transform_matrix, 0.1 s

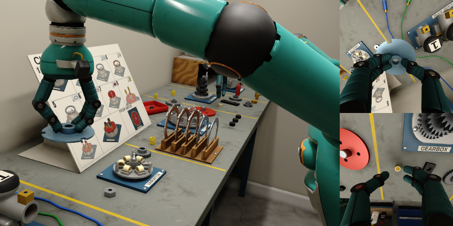R 486 -593 62, -8 3 -100, 1 -100 -3, 30, tips 0 -24 145, 12 23 147, -12 23 146. L 618 350 182, 0 -1 -100, 65 76 -1, 19, tips 0 19 144, 12 -18 145, -12 -17 145. Base. Camera 277 854 406, 27 -91 -30, -95 -31 10
right matrix: 0.996 0.006 -0.084 0.486 0.008 -1.000 0.029 -0.593 -0.084 -0.029 -0.996 0.062; gripper: 0.030; thumb: 0.000 -0.024 0.145; index: 0.012 0.023 0.147; middle: -0.012 0.023 0.146
left matrix: -0.759 0.651 -0.003 0.618 0.651 0.759 -0.006 0.350 -0.002 -0.007 -1.000 0.182; gripper: 0.019; thumb: 0.000 0.019 0.144; index: 0.012 -0.018 0.145; middle: -0.012 -0.017 0.145
base: 0.000 0.000 0.000

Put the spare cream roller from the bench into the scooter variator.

right matrix: 0.996 0.006 -0.084 0.484 0.008 -1.000 0.029 -0.593 -0.084 -0.029 -0.996 0.046; gripper: 0.025; thumb: 0.000 -0.020 0.145; index: 0.012 0.020 0.146; middle: -0.012 0.019 0.146
left matrix: -0.759 0.651 -0.004 0.618 0.651 0.759 -0.006 0.350 -0.002 -0.007 -1.000 0.183; gripper: 0.004; thumb: 0.000 -0.012 0.128; index: 0.012 0.008 0.133; middle: -0.012 0.009 0.132
